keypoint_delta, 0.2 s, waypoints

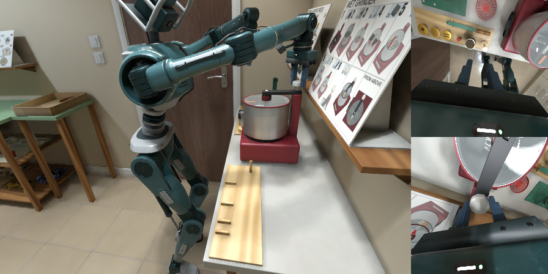R 352 223 855, 1 100 0, -38 0 92, 41. L 208 176 1138, -2 100 1, -20 1 -98, 32. Base. Camera 551, -3 45 89, 100 7 0

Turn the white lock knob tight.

R499500501504499494500500503 L500499501500500498500500498 B500500500
